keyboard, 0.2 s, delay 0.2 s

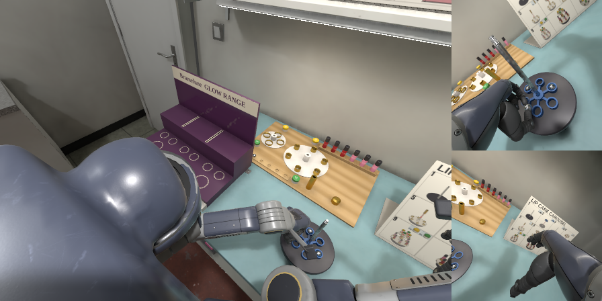R 420 411 112, 0 100 0, 77 0 63, 96, tips 15 -12 123, 21 106 124, 4 106 125, -13 107 122, -28 104 102. L 226 647 238, 8 99 -11, -82 1 -57, 5, tips 18 -33 106, 18 -60 108, 7 -45 63, -10 -42 56, -22 -42 51. Base. Head 51 46. Camera 686, 0 72 70, 100 0 0

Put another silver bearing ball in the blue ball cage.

L> d1 s2 x5
